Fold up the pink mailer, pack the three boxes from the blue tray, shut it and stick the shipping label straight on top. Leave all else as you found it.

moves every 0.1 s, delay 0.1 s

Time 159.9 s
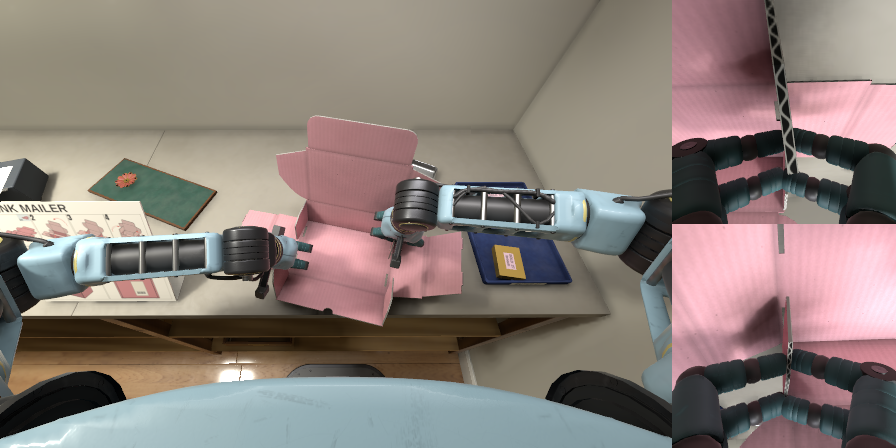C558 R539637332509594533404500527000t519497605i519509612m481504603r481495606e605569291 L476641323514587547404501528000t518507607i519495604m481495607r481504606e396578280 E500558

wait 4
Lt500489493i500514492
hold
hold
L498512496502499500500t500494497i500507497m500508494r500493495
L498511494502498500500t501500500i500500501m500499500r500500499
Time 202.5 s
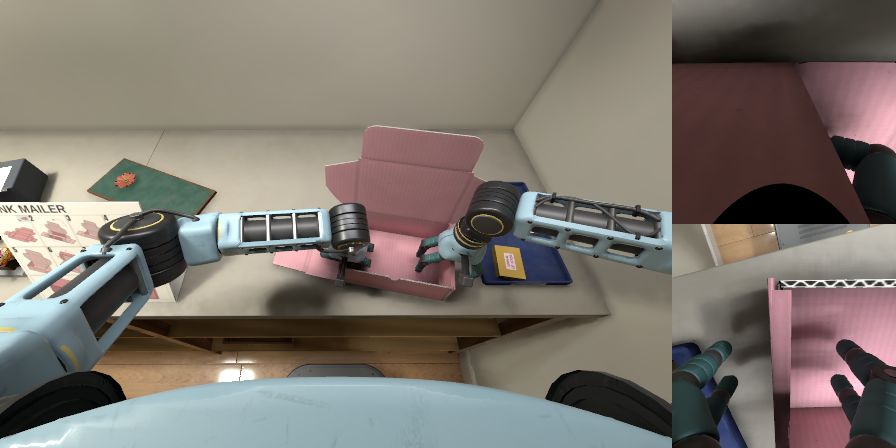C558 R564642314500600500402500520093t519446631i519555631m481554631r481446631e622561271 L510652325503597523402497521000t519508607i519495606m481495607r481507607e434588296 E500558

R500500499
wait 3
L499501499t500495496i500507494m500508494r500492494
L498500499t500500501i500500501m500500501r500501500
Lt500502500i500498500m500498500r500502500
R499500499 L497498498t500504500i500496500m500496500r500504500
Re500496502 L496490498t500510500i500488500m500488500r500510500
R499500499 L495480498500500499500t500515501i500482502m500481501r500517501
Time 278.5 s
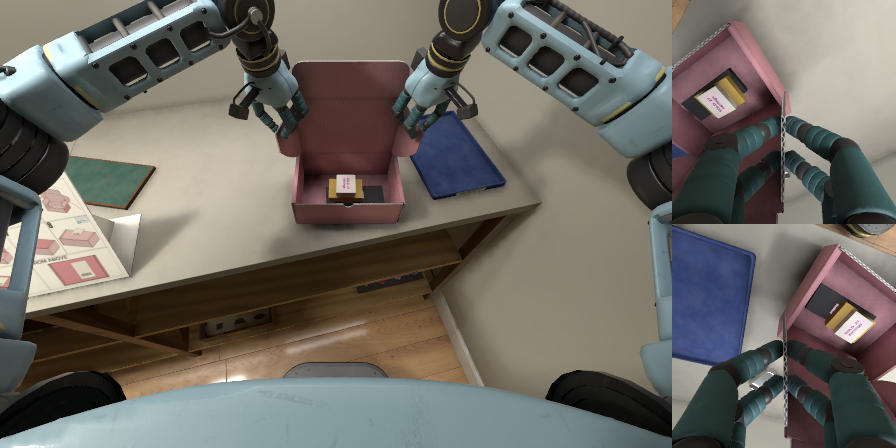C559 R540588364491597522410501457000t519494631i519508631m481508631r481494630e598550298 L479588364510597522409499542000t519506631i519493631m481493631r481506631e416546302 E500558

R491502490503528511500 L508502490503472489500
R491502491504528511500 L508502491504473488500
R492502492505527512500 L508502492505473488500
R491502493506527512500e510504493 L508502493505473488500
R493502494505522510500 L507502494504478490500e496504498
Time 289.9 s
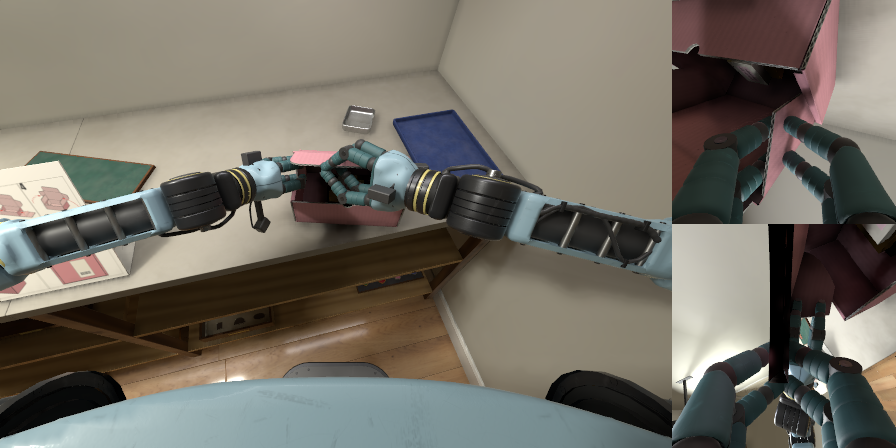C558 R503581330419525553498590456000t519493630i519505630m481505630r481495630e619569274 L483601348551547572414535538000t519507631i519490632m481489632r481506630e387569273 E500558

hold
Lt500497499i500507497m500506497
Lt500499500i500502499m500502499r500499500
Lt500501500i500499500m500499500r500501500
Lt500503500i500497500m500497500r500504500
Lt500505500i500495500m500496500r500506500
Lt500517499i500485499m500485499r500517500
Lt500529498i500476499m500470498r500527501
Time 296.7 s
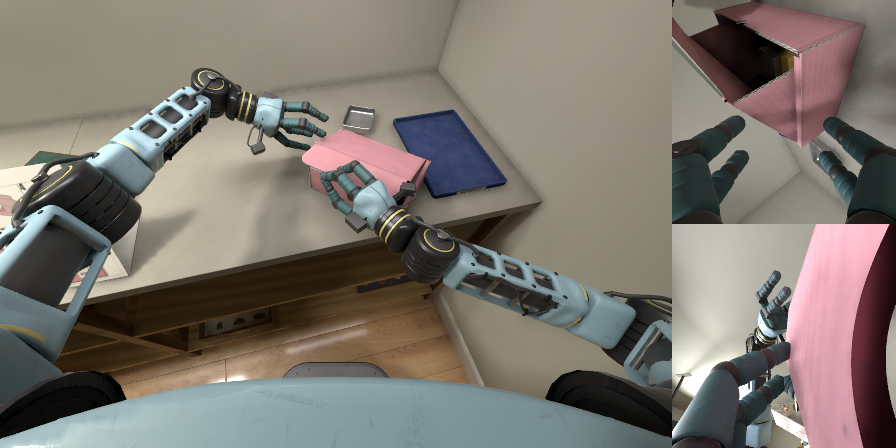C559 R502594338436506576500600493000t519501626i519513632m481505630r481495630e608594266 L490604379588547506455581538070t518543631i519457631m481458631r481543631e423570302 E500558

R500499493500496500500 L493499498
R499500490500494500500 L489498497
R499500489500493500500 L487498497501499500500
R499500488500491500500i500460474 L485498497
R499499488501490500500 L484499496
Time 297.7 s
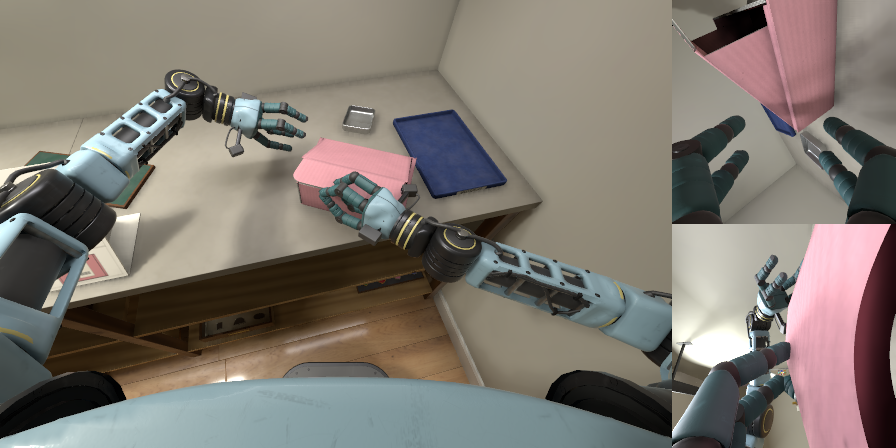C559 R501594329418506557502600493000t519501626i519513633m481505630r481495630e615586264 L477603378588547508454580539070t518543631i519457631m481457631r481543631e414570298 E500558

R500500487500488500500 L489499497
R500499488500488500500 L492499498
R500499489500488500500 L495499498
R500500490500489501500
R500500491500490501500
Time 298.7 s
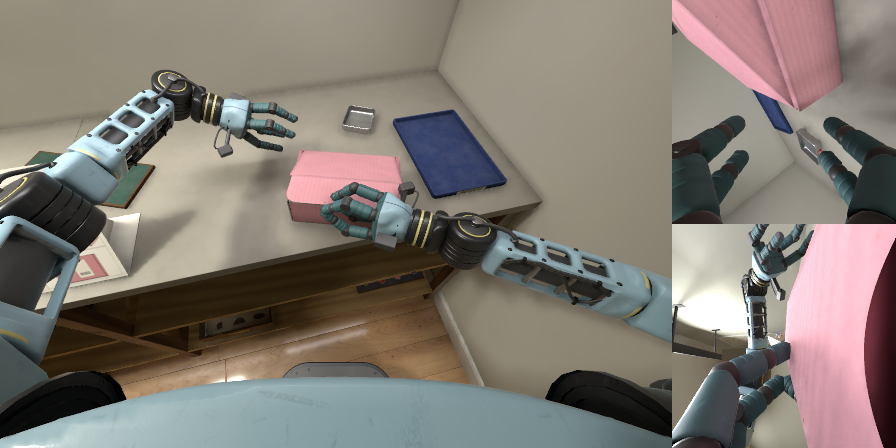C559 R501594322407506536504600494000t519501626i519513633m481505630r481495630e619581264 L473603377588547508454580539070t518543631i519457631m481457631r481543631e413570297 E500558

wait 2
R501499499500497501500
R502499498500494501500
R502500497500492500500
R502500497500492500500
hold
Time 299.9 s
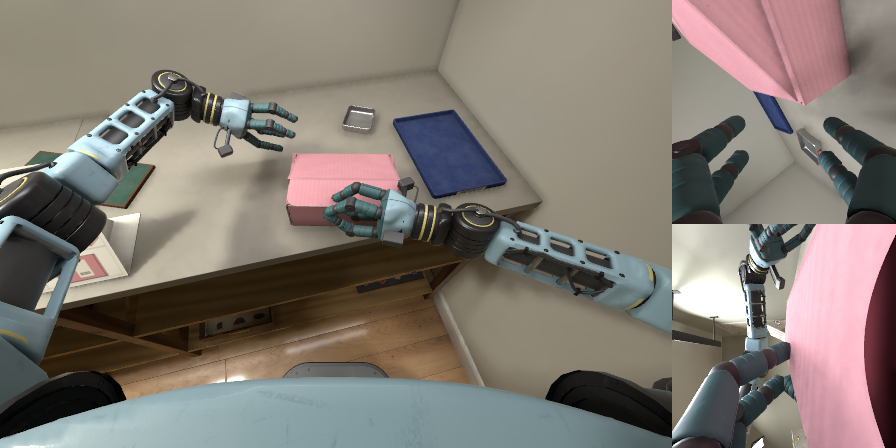C559 R502594321404506526505600494000t519501626i519513633m481505630r481495630e619579265 L473603377588547508454580539070t518543631i519457631m481457631r481543631e413570297 E500558

L525506502502501500500
L534507501
L536506500
L536505498
L534504497
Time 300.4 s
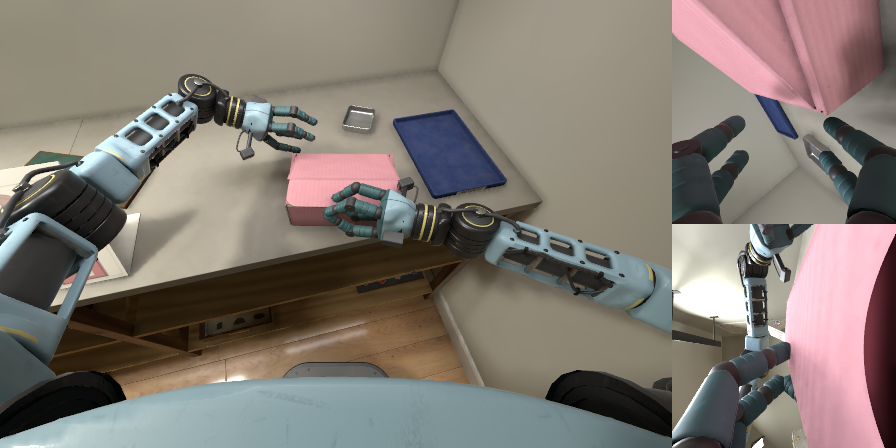C559 R502594321404506526505600494000t519501626i519513633m481505630r481495630e619579265 L487606378588547508454579540070t518543631i519457631m481457631r481543631e419572300 E500558

L527503496499499500500
L519502495497498500500
Rt500516489 L511500495495497499500
L506499495494497499500
L502499496
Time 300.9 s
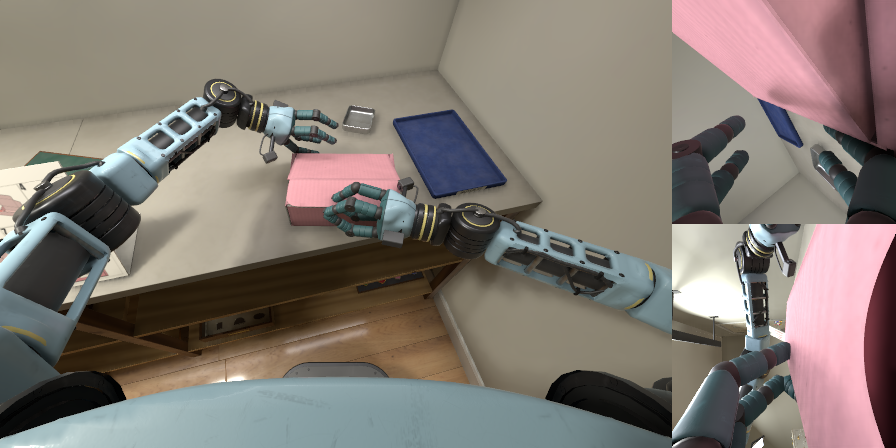C559 R502594321404506526505600494000t519501626i519513633m481505630r481495630e619579265 L496607377588547508454582534070t518543631i519457631m481457631r481543631e421573300 E500558

hold
L499500498500499500500
hold
hold
hold
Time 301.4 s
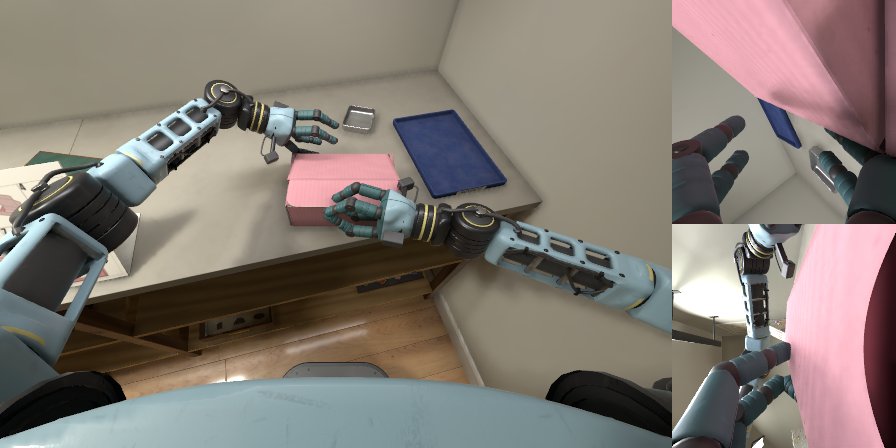C559 R502594321404506526505600494000t519501626i519513633m481505630r481495630e619579265 L496607376588547509453582533070t518543631i519457631m481457631r481543631e421573300 E500558

R498498500498503495500
R498497501496506491500 Lt501500501
R498495502495510489500 L500499499
R498495503496512491500 Lt501499500
R498494504498514494500 Lt500499500
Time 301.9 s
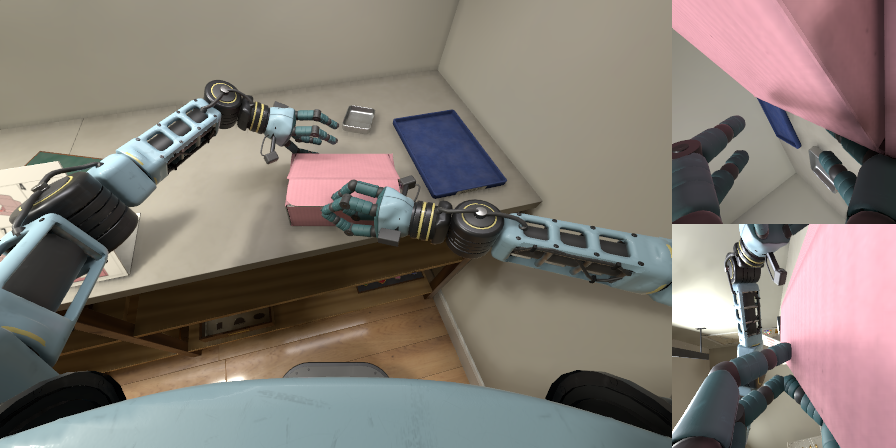C559 R502593322409520537516598487000t519501625i519513633m481505630r481495630e621566272 L496607377588547509453582533070t519543631i519457631m481457631r481543631e421573300 E500558

R498493504500515497500
R498495504503515499500t500514491
R497497504506515500500
R496499504509515501500
R496500504510515502500
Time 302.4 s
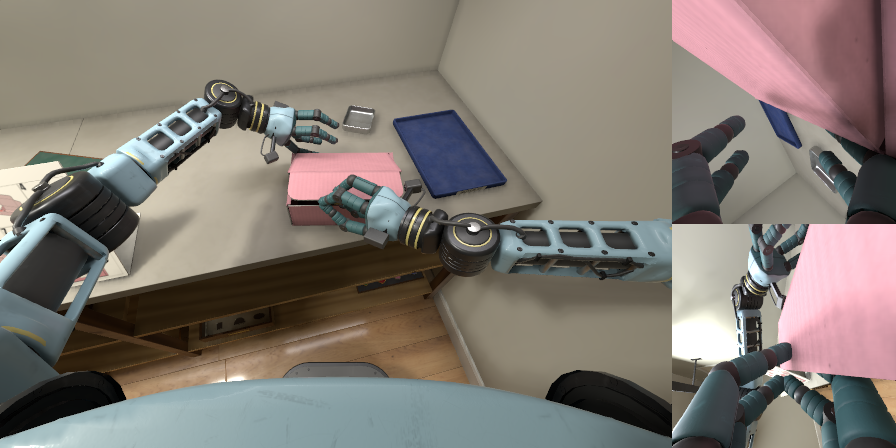C559 R501592324421517558514599490000t519501625i519513633m481505630r481495630e618564277 L496607377588547509453582534070t519543631i519457631m481457631r481543631e421573300 E500558

R496501505511514503500
R496501505512514504500
R497501506512511506500
R498501507512509507500 Lt499499500
R498501509512506508500
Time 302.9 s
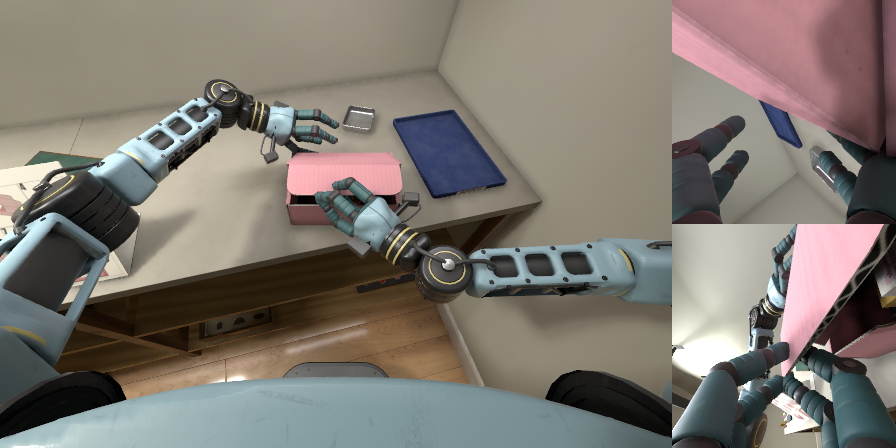C559 R500592326430503572507600504000t519499626i519511633m481504629r481495630e613574279 L496607377588547508454582534070t519543631i519457631m481457631r481543631e421573300 E500558

R499501509511504508500i500464475 L500500498499499500500t500498499
R499501506508503506500
hold
R499501502t499519488i500466476
hold
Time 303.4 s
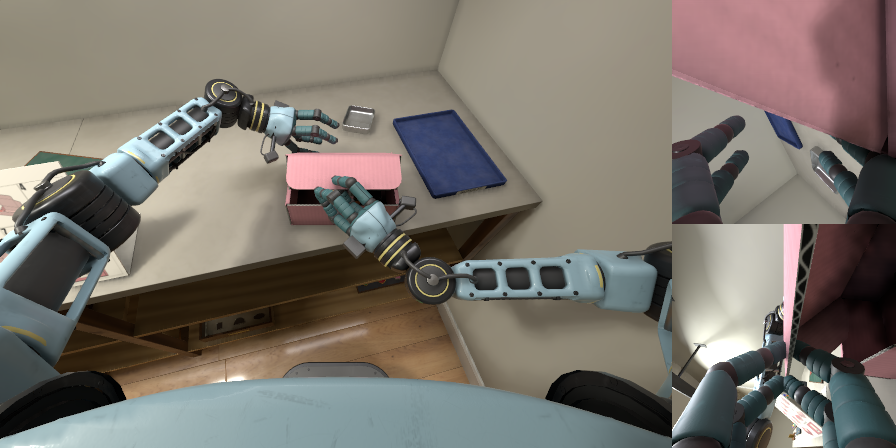C559 R500591328432490573501599514000t519497627i519510632m481505629r481495630e611578279 L496607377588547508454582534069t519542630i519457631m481457631r481543631e421573300 E500558

Lt500500501
hold
R499501503501502501500
R499500510506502501500
R499500518513502501500
R499503523517502501500i500466477 L500500498
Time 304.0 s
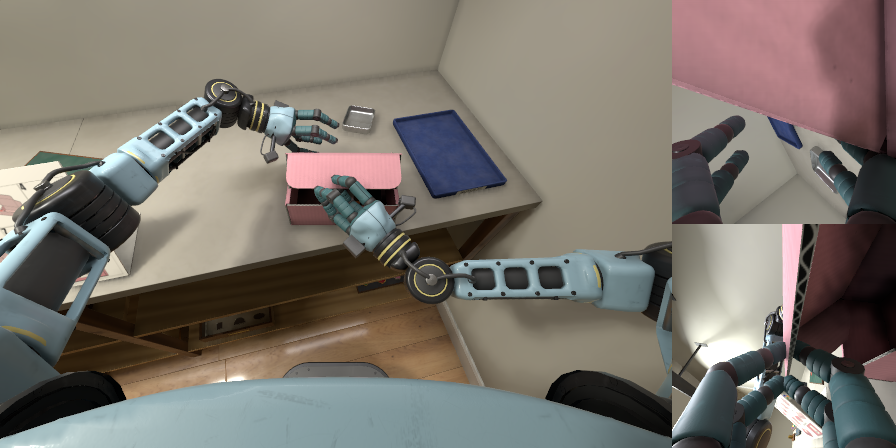C558 R500591331432485572501598522000t519497627i519510632m481505629r481495629e610579280 L496607377588547508454582534070t519543631i519457631m481457631r481543631e421573301 E500558

R499508524519501502500
R499512523518501501500
R499513520514501501500t500520487i500468478
R499510513508501501500
hold
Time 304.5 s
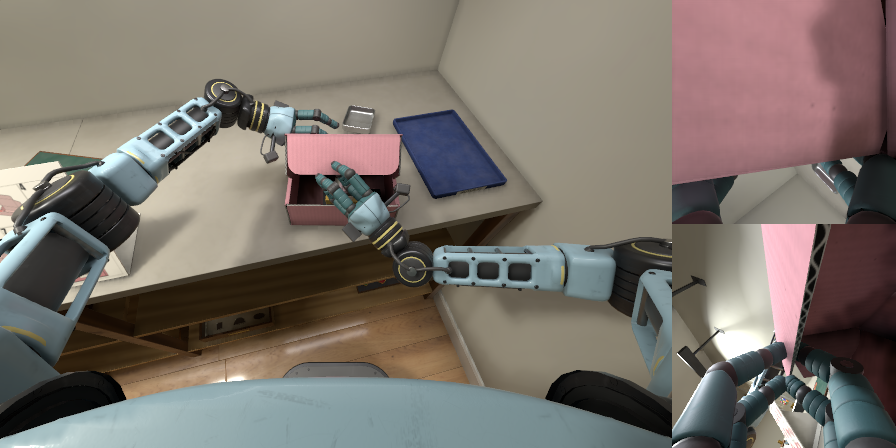C559 R500594339433468566501590544000t518497627i519509632m481506630r481497629e604583283 L496607377588547508453582534070t519543631i519457631m481457631r481543631e421573300 E500558

hold
hold
hold
R498503500495501501500t500516491i500475486m500473483r500523484 L500500498500500500500
R497504499491501502500t500505497i500491496m500490495r500509495 L500500497501500500500
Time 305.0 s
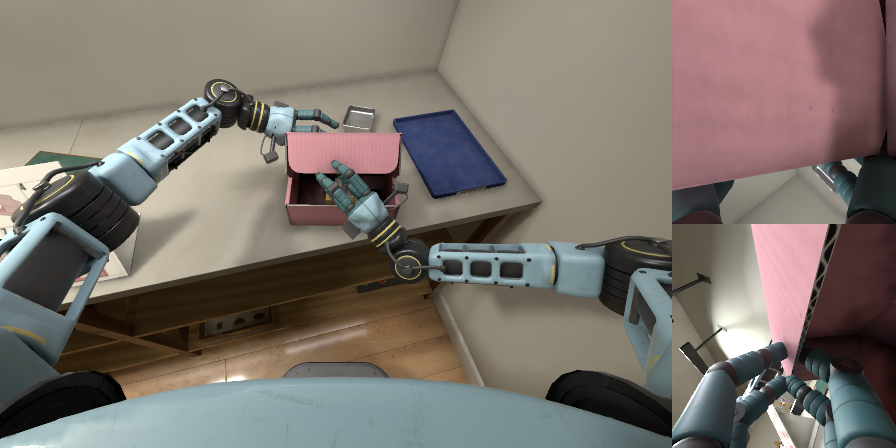C559 R500595340433467567501589545000t518498627i519510633m481507630r481497629e604583283 L496607376588547508454582534070t519543631i519457631m481457631r481543631e421573300 E500558

R497504498489501502500t500498501i500500499m500501500r500499500 L500500497502501500500
R496504497487501501500t500496501i500502499m500504500r500497500e501499500 L499500497502501500500
R496503498485501500500t500494501i500504499m500505500r500496500
R497503498483500500500t500486503i500511499m500509501r500489501 L499500498501500500500
R499502498481500500500t501484503i500509499m500509501r500488501
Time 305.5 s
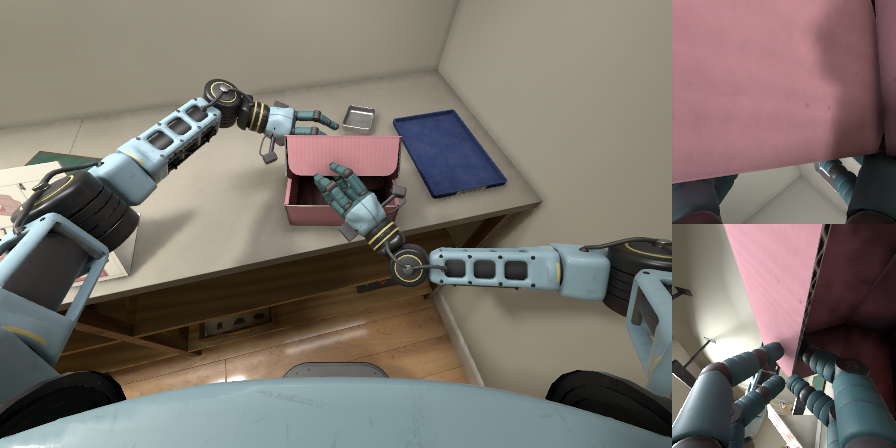C559 R499596340435480573500596526010t518489628i519515632m481512630r481491630e605582282 L496607376588547507454581537069t519542631i519457631m481457631r481543631e421573300 E500558

R499501497480500500500t501484503i500505499r500490501 L500499498501500500500
R499501496479500500500t501489501
R499501496479500500500t500494501m500502500 L500499498501500500500
R499501495479499501500i500499500 L500500498502501500500
R499502495479499501500t500501501r500499500 L500500497503501500500
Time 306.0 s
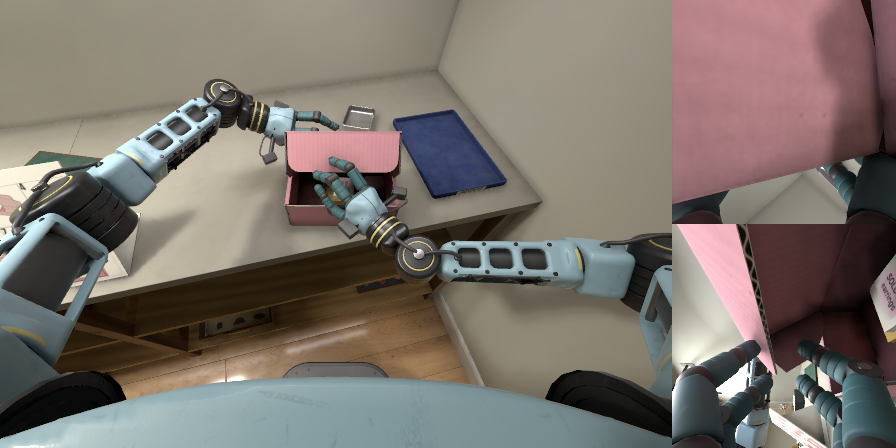C559 R499597338435503576500600495033t519471631i519520631m481519631r481481631e608578283 L496607376588547507454580539069t519542631i519457631m481457631r481543631e421573300 E500558

R499503495479499500500t500504500 L500500497504502500500
R498504494479500500500t500506500 L500500496505502500500
R498505493479500500500t500507500 L500500495506503500500
R498506493478499500500t500507499 L499500495508504500500t500500499
R499510492478499500500t500506499 L499500494510506501500
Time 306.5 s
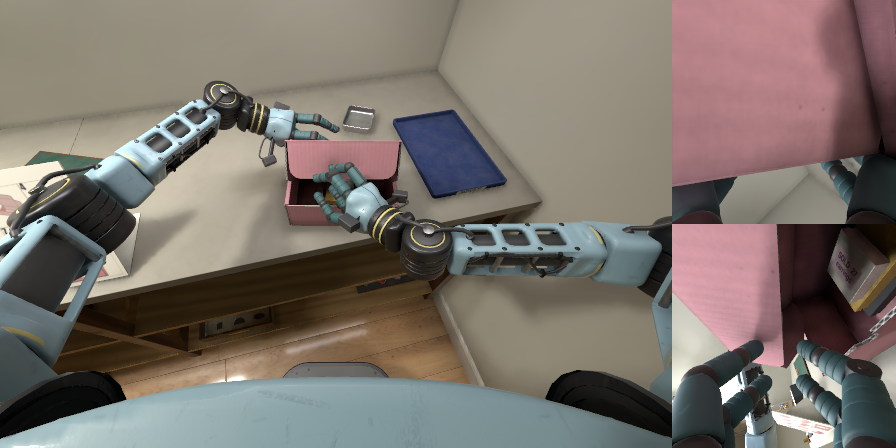C559 R499599335435527571499593464027t518476632i519519631m481520631r481480631e609572285 L496607375588547507456576548069t519542631i519457631m481457631r481543631e419574299 E500558

R499514492478499501500t500505499 L499501493513507501500t500501500
R499518492481500501500 L499502493515507501500t500501500
R499521492483500500500t501502500 L499502492516508501500i500499499
R499522492487500500500 L499502492516508501500
R499521493490499500500t501499501e498500502 L499502492514508501500
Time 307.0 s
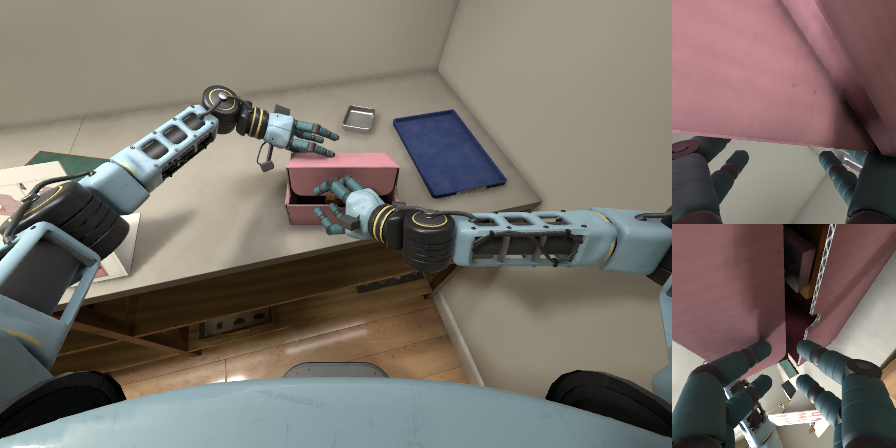C559 R499608332435545561499580440021t519482630i519519631m481520631r481480631e609569287 L496608372588547508461562568071t519543631i519457631m481457631r481543631e417575297 E500558

R499515495e498500502 L500501494510506501500
Rt500497501
R499502499499500500500t500497501
Rt500496501 Li500500501
hold
R499499499t500495500
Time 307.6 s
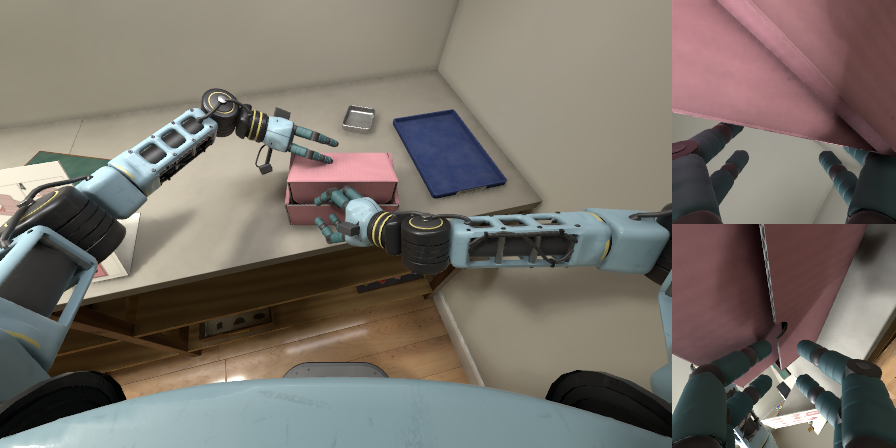C559 R499612330435548559499577436022t519481631i519519631m481520631r481480631e609569287 L496608371588547507464555575071t519543631i519457631m481457631r481543631e416576297 E500558

R499498495 L499501497505503500500
R499497491 L499502495510505501500i500501500
R502496488t500495501 L498504492514507501500i500501500
R506495487 L498505491516508502500
R509494488 L497505492516509502500
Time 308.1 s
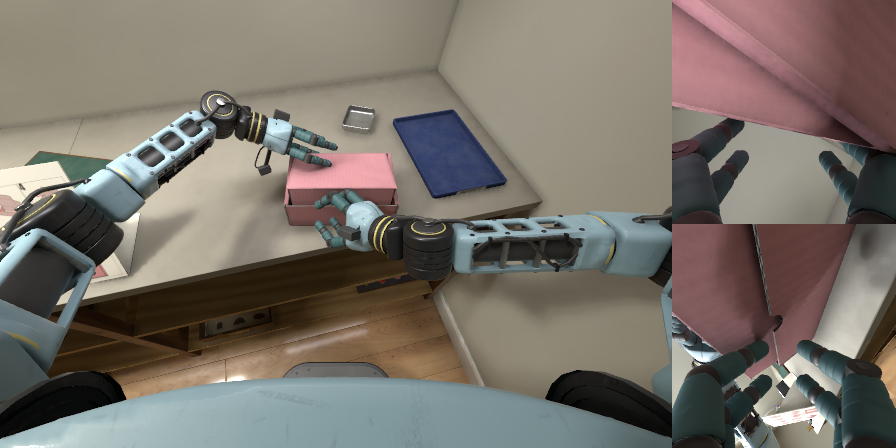C559 R500610327435548559499577436026t519477631i519519631m481520631r481480631e610569285 L495609369588546508470544585071t519543631i519457631m481457631r481543631e414577295 E500558

R512495490 L498505493516509502500
R514495494t500502500 L498505494515508501500i500502500
R514496497t500504500 L498505495514507501500
R510497498t500504500
L498502497505502501500
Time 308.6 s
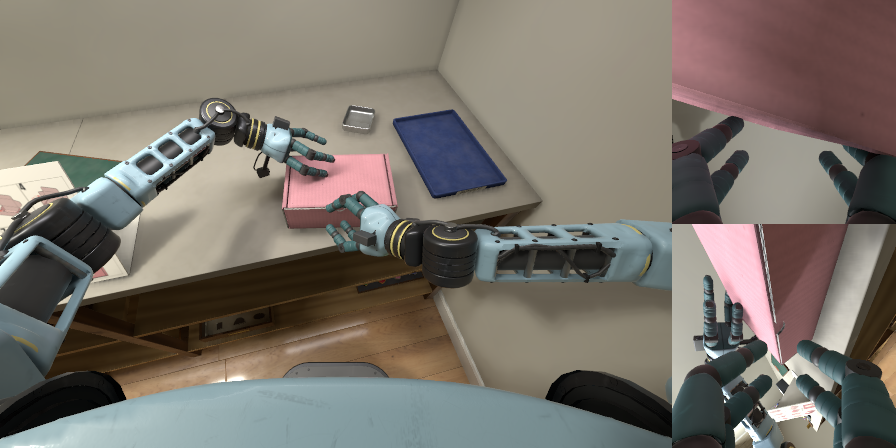C559 R506608324434548559499577436024t519480631i519519631m481520631r481480631e615566280 L495610367588546508479524595071t519543631i519456631m481457631r481543631e413579294 E500558

L498501498i500503500
hold
hold
hold
L496499501495497500500
L494497503490493499500
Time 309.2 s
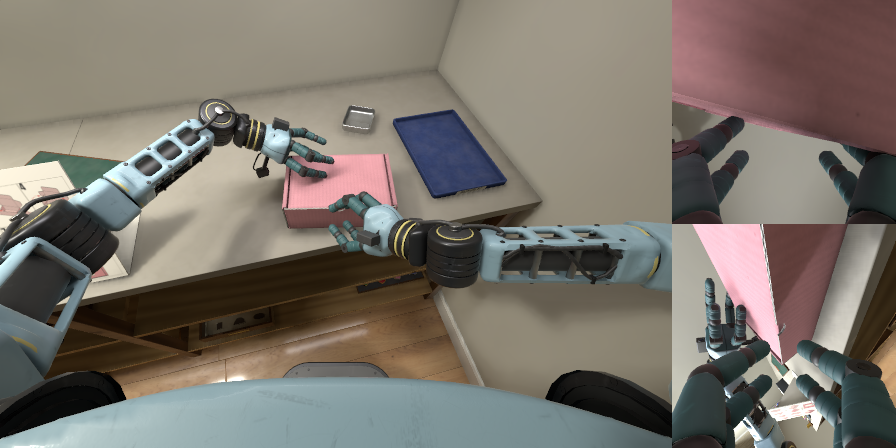C559 R506608324434548558499577436023t519480631i519519631m481520631r481480631e616566280 L494610367588547508478525594070t519543631i519457631m481457631r481543631e412579293 E500558

L492494504486491498500
L493492503485490498500i500500499
L493492503485489498500i500499500
L493493503486490499500
L495495502491493499500
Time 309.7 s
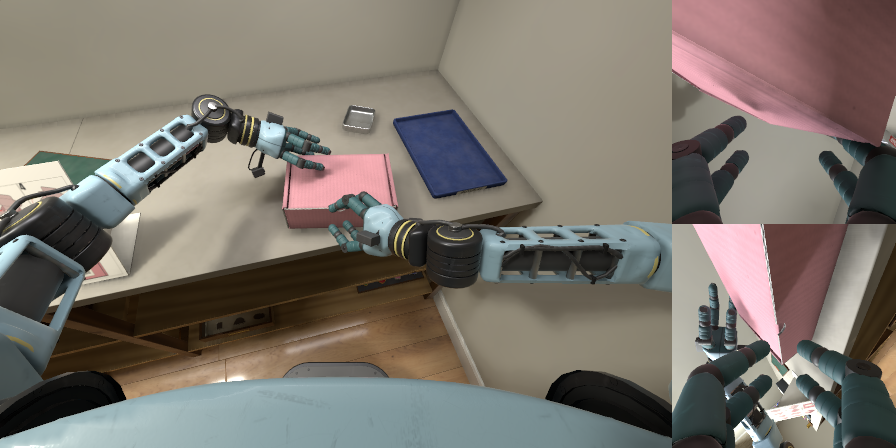C559 R506608324434548558499577436023t519480631i519519631m481520631r481480631e616566280 L491608369588547511466544583069t519543631i519458631m481457631r481543631e410577293 E500558

hold
hold
L500499499500500500500
hold
R503498501499500499500t500506500i500495500m500495500r500504500 L498497498t500493501i500506500m500505500r500494500
R519490508493503494500 L486486494t500487501i500512500m500512500r500488500
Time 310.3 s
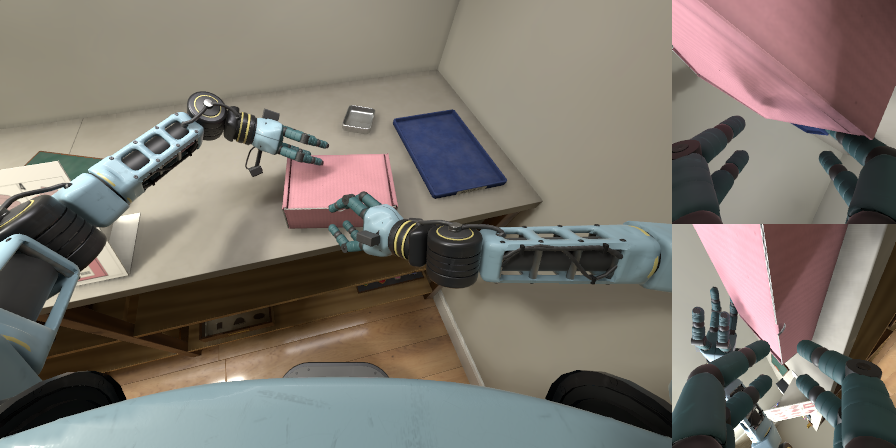C559 R506608324434548558499577436021t519481631i519519631m481519631r481481631e616566280 L490607369588547512463549579067t519542631i519458631m481458631r481542631e410576293 E500558

R536481516488505489500i500495500r500504500 L473474490t500488500i500512500r500488500
R548474520484507485500t500503499i500496499m500497499r500503499 L464465487t500488500i500512500m500512500r500488500
R550472519483507484500t500506498i500491497m500491497r500509497 L460462486501500502500t500498500i500502500m500502500r500498500
R548474511483507485500t501500500i500499500m500499500r500502500 L457462486505500508500t500492498i500512497m500513497r500488497
R545478504484507486500t500498501i500502501 L453462487508500514500t500495500i500505500m500505500r500495500
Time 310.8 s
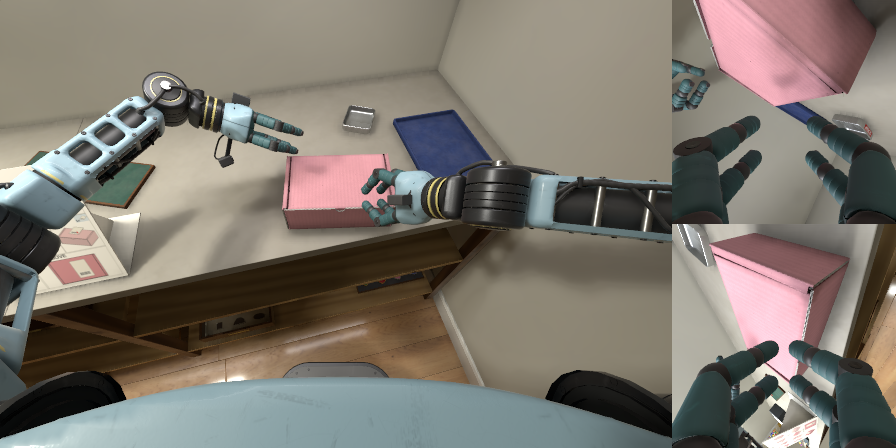C559 R526599332452572550506560420005t519489630i519510630m481511629r481489629e622548274 L475593365586549514461546580039t519527631i519472631m481472631r481528631e398569286 E500558

R543482498484506487500t500497501r500497502 L451462487511499518500i500505500m500505500r500495500
R543483497484506486500 L450462487512499520500t500493498i500511497m500511497r500489497
R543484497484506486500 L449463486513499521500t500499500i500500501m500501500r500499500
R543484499485506486500 L448464487513499521500t500501501i500498501
R545485502484506486500 L446468486513499522500t500503501
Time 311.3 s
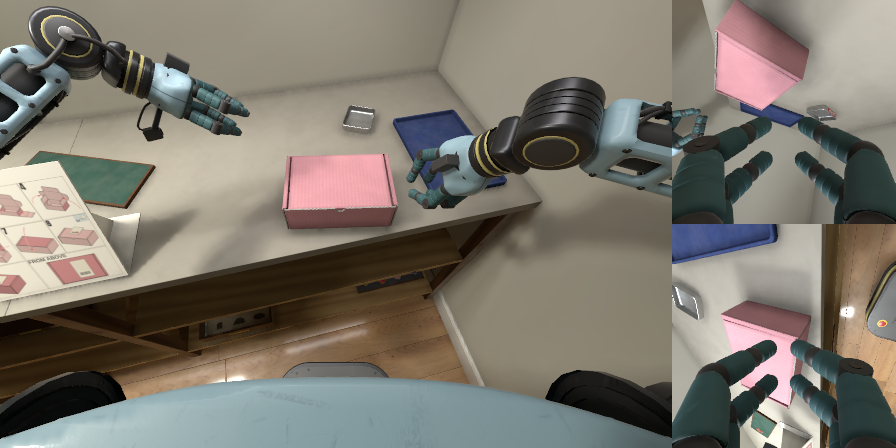C559 R546592331473590534508538408012t519486631i519514631m481514631r481486631e624543269 L452577359567569527449517585026t519522631i519479631m481479630r481521630e386557276 E500558

R546485505484506485500e495487506 L445471486513499523500
R547486507483507484500 L444474486513498523500
R546486507484507485500 L444476486514498523500
R537489506487505488500 L442480485514498524500
R525492503491503491500 L441485485514498525500
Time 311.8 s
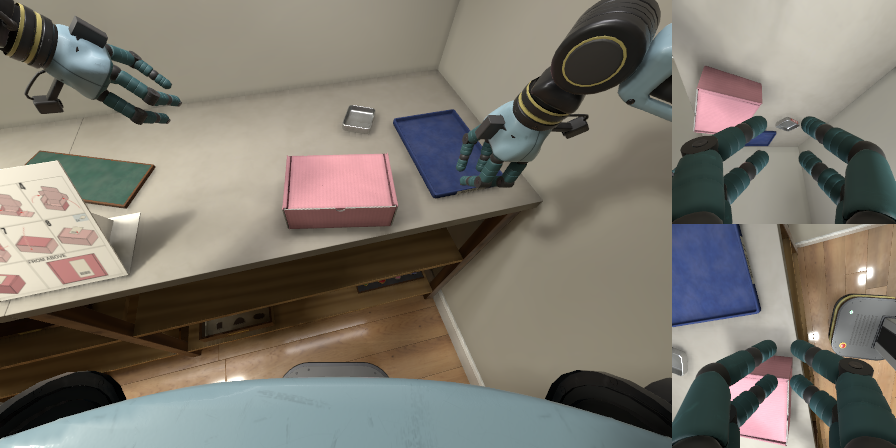C559 R567586334496599511504512401012t519486631i519514631m481514631r481486631e622538272 L423565353536581547448476582030t519523631i519477631m481477631r481522631e379550262 E500558

R513496501 L440492485514498525500
L440496484515498525500
R502499499500501499500 L440498484515498525500
L440498484515498525500
L440499484515498525500
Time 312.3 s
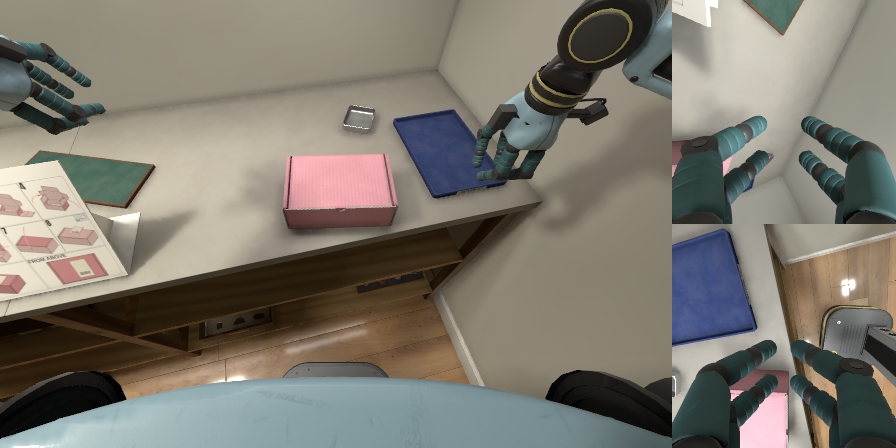C558 R570585334499600509503509400012t519486631i519514631m481514631r481486631e622538273 L398563348507576564460443572030t519523631i519477631m481477631r481522631e376546242 E500558

L440499485515498525500
L440499485515498525500e505494455
L444499485514498524500
L462500489509498516500
L482500494504499508500
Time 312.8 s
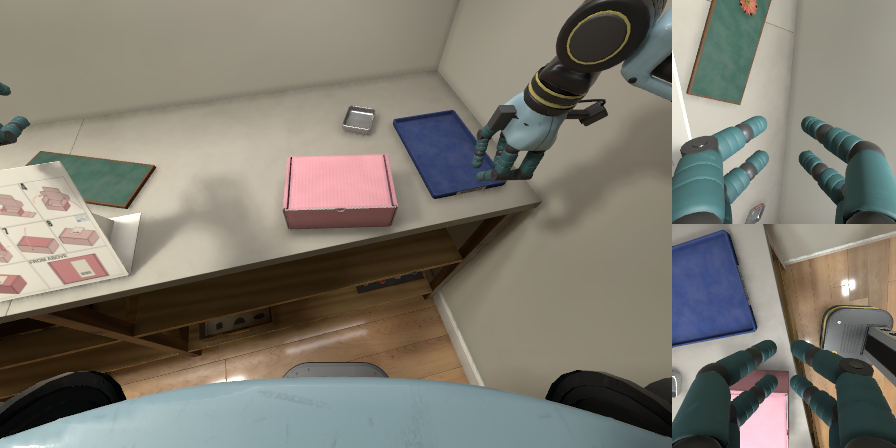C558 R570585334500600509503509400012t519486631i519514631m481514631r481486631e622538273 L372563342480558579484419556030t519523631i519477631m481477631r481522631e378543224 E500558

hold
hold
hold
hold
hold
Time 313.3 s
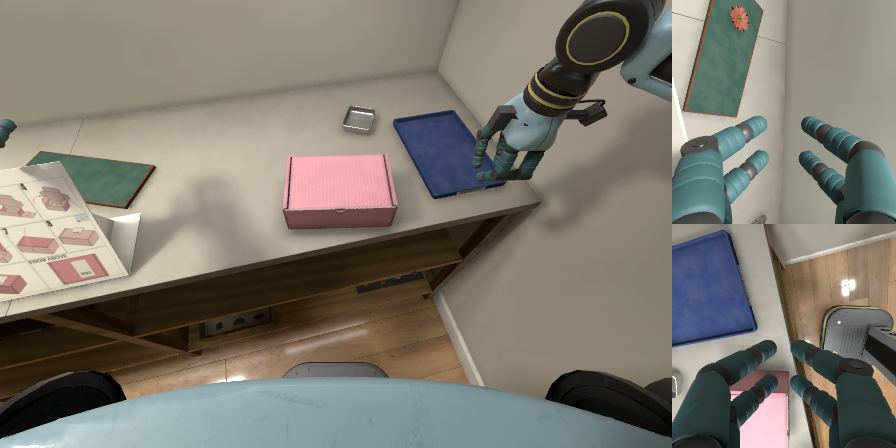C558 R570585334500600509503509400012t519486631i519514631m481514631r481486631e622538273 L371563342479557579485418556030t519523631i519477631m481477631r481522631e378543223 E500558

hold
hold
R501499499
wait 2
R501500498 B501502501
B503510505
B506521511
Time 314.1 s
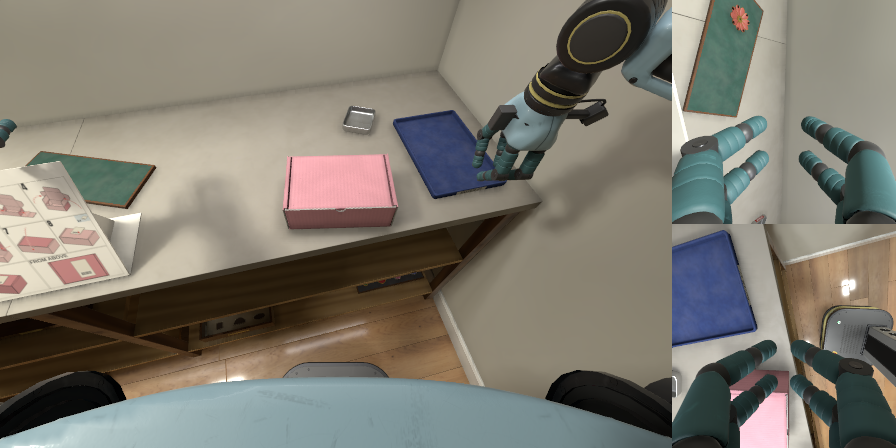C558 R569586334499600509503509400012t519486631i519514631m481514631r481486631e620538273 L370563342479557579485418555030t519523631i519477631m481477631r481522631e377543223 E500558

B508532516
B511541521
L495502499 B513549525
B515555528
B515559530
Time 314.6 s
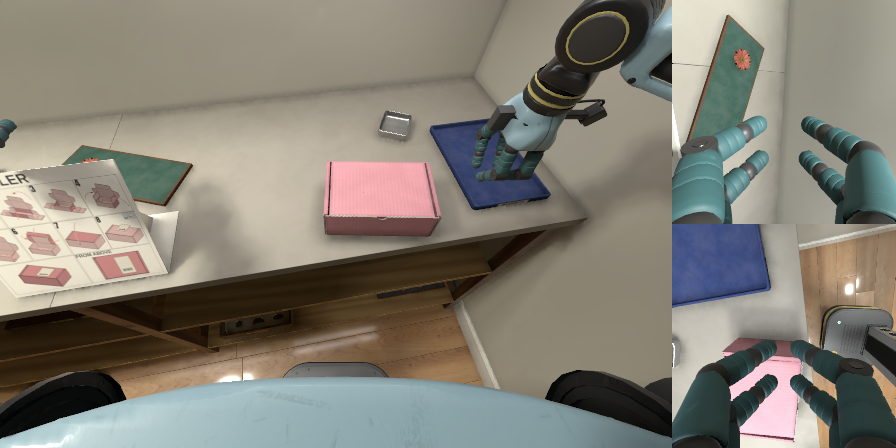C558 R570585334499600509503509400012t519486631i519514631m481514631r481486631e621538273 L370563342479558579485418556030t519523631i519477631m481477631r481522631e378543223 E500558

B516561532
B516561532
B516560531
B515557529
B513551526
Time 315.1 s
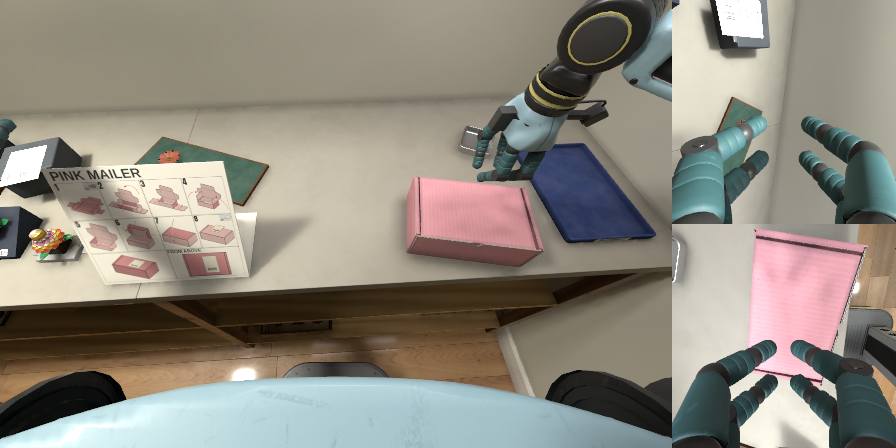C559 R570585334500600509503509400012t519486631i519514631m481514631r481486631e619538275 L371563342479558579485418556030t519523631i519477631m481477631r481522631e375543222 E500558

B511543523
B509535518
B507525513
B504514507
hold
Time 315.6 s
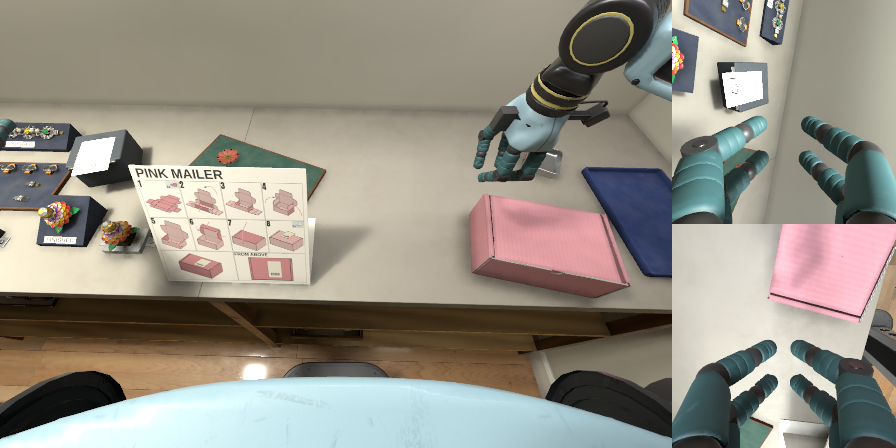C559 R571585334500600509503509400012t519486631i519514631m481514631r481486631e623538273 L371564342479558579485418556030t519523631i519477631m481477631r481522631e379543222 E500558

hold
hold
hold
hold
hold
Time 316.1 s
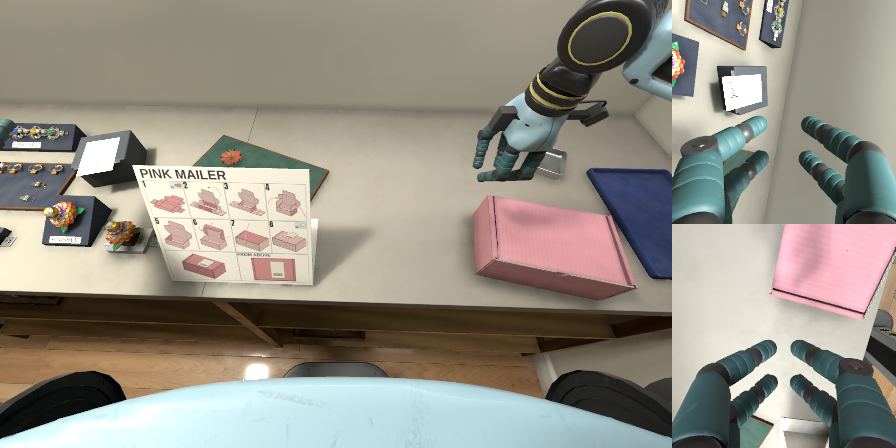C558 R570585334500600509503509400012t519486631i519514631m481514631r481486631e621538273 L370563342479558579485418555030t519523631i519477631m481477631r481522631e378543223 E500558

hold
hold
L499519505497500499500
L496541513493500499500
L495556518491500498500
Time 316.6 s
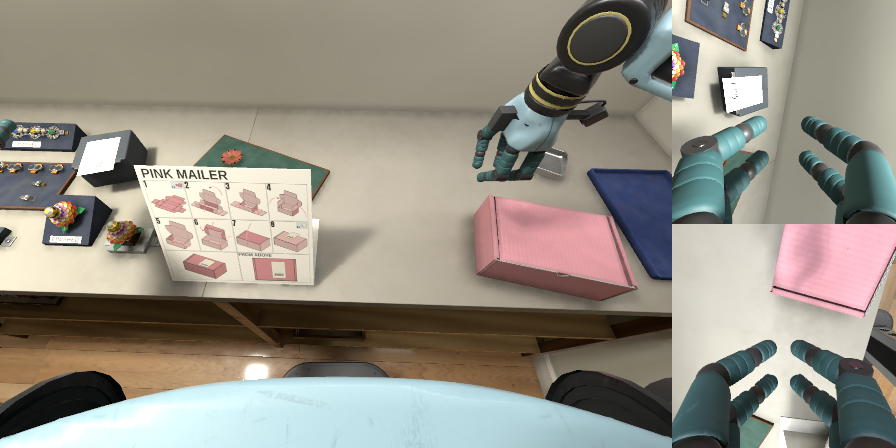C558 R570585334499600509503509400012t519486631i519514631m481514631r481486631e621538273 L370570344479561577484420558030t519523631i519477631m481477631r481522631e377544226 E500558

L495558518491500498500
L496555514493500498500
L498550510495500499500
L498547508496500499500
L499544507496500499500
